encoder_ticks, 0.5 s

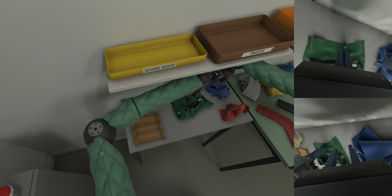R joints 84 52 -79 96 103 -77 33, 839 -242 66, 5 44 -90, 17 -89 -42, 34. L joints 91 17 -90 92 82 -86 83, 809 -117 36, 16 -3 -99, 14 -99 5, 2. Torso joints 450. Base. Camera 417 211 748, 52 -9 -85, -21 -98 -3
3001,2635,1151,3136,3223,1177,2422,34,3084,2240,1021,3090,2983,1073,2998,2,450,0,0,2048

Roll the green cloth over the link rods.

3001,2635,1151,3136,3223,1177,2421,34,3063,2217,1024,3014,3051,1028,2935,10,450,0,0,2048
